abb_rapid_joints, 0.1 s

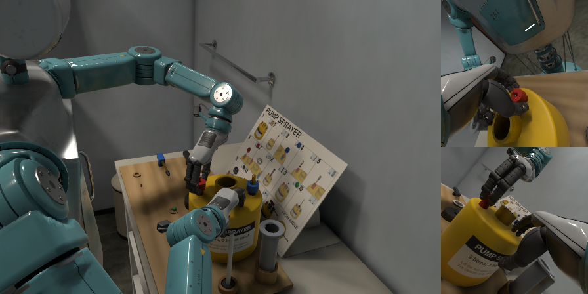R joints 35 42 -59 129 2 -44 46, 448 -40 152, 44 34 -83, 65 52 55, 69, tips 15 4 124, 23 89 126, 6 88 126. L joints 97 27 -97 89 127 -76 -82, 409 62 193, 0 0 -100, 74 67 0, 40, tips 20 -20 124, 24 -75 125, 5 -75 124. Torso joints 325. Base. Camera 143 -644 696, 36 81 -47, 92 -39 5
T_ROB_R: MoveAbsJ [34.5,41.8,-58.6,128.7,2.2,-43.8,45.9], vmax, fine, tool0;
T_ROB_R: g_MoveTo 68.9;
T_ROB_R: Set_thumb [15.2,4.2,124.3];
T_ROB_R: Set_index [23.4,88.7,125.5];
T_ROB_R: Set_middle [5.9,87.5,125.8];
T_ROB_L: MoveAbsJ [96.7,26.9,-96.9,89.2,127.0,-75.9,-82.4], vmax, fine, tool0;
T_ROB_L: g_MoveTo 40.3;
T_ROB_L: Set_thumb [20.0,-19.6,124.2];
T_ROB_L: Set_index [24.2,-75.0,125.2];
T_ROB_L: Set_middle [5.4,-74.7,124.4];
Set_torso [324.7];
Set_base [0.0,0.0,0.0];

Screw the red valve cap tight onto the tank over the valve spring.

T_ROB_R: MoveAbsJ [36.7,42.5,-58.8,130.3,5.9,-47.1,45.3], vmax, fine, tool0;
T_ROB_R: g_MoveTo 61.3;
T_ROB_R: Set_thumb [15.4,4.5,124.0];
T_ROB_R: Set_index [23.0,88.1,125.9];
T_ROB_R: Set_middle [5.5,72.9,124.3];
T_ROB_L: MoveAbsJ [96.7,26.8,-97.0,89.3,126.9,-75.8,-82.3], vmax, fine, tool0;
T_ROB_L: g_MoveTo 39.6;
T_ROB_L: Set_thumb [16.3,-19.4,124.0];
T_ROB_L: Set_index [24.2,-74.0,125.8];
T_ROB_L: Set_middle [6.4,-73.7,125.4];
Set_base [0.1,-0.1,0.0];
